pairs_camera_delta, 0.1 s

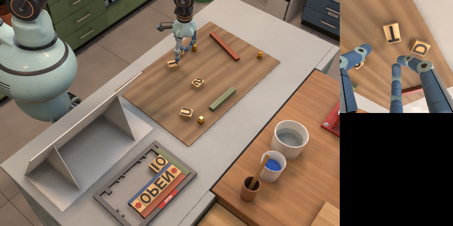R 52 -254 1496, 0 61 79, 38 -73 56, 36, tips 0 -58 146, 9 5 147, -9 5 146. Base. Camera 1116, 1 -62 -79

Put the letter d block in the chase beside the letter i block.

position x=-2 y=-43 z=+34 rotation rx=-0.4 ry=-4.9 rz=-6.0 grip=-1 thumb thumb_x=+0 thumb_y=+0 thumb_z=+0 index index_x=+0 index_y=+0 index_z=+0 middle middle_x=+0 middle_y=+0 middle_z=+0
